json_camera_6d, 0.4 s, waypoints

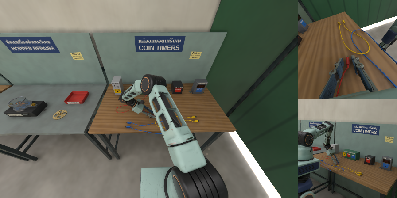R 33 131 842, 77 50 40, -9 70 -71, 32. Base. Camera 707, 0 -71 -70
{"arm": {"position": [0.033, 0.131, 0.842], "rotation": [0.635, -0.511, -0.579, -0.087, 0.698, -0.711], "gripper": 0.032}, "base": [0.000, 0.000, 0.000]}

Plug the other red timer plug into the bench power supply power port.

{"arm": {"position": [0.033, 0.131, 0.842], "rotation": [0.638, -0.505, -0.581, -0.085, 0.704, -0.705], "gripper": 0.022}, "base": [0.000, 0.000, 0.000]}
